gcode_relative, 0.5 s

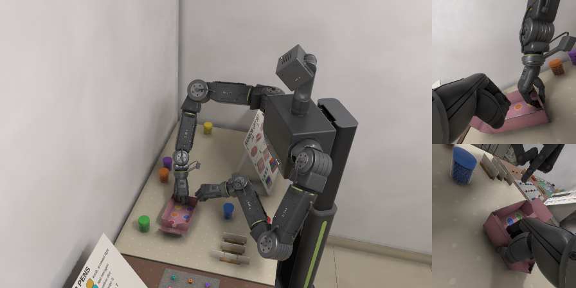R 442 -136 17, -1 -7 -100, 10 99 -7, 0, tips 16 33 103, 20 48 104, 5 43 104, -8 37 47, -18 35 43. L 391 -51 115, 37 -30 -88, -90 14 -42, 0, tips 19 -37 68, 15 -39 104, 5 -37 63, -9 -34 56, -19 -32 52. Base. Camera 697 1204 1335, -22 -78 -59, -97 23 6

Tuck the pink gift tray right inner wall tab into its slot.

T1 G91 G1 X0.1 Y-0.2 Z-0.8
T1 M100 (thumb) -2.4 -15.6 11.5
T1 M100 (index) 1.9 8.9 4.2
T1 M100 (middle) 0.8 6.5 4.2
T2 G91 G1 X-1.2 Y-49.8 Z-33.2 A3.2 B1.8 C-0.4 S0.0
T2 M100 (little) 0.2 -1.0 -0.9
